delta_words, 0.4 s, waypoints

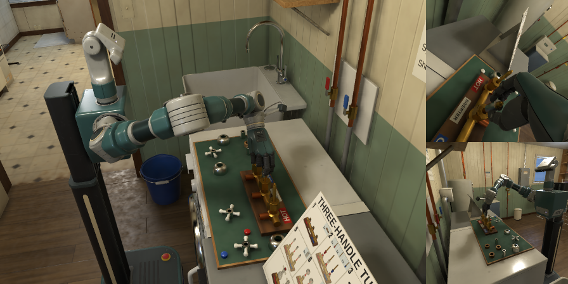R 126 750 956, 1 100 -5, 20 -5 -98, 14, tips 15 32 124, 23 60 125, 6 61 125, -10 43 56, -22 42 51. Base. Camera 903, -4 55 83, 100 6 0

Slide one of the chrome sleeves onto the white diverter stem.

R left 1 down 21 tipaway 0 close 13t500515495i499493498m500494498r500499500l501499500 B500500500
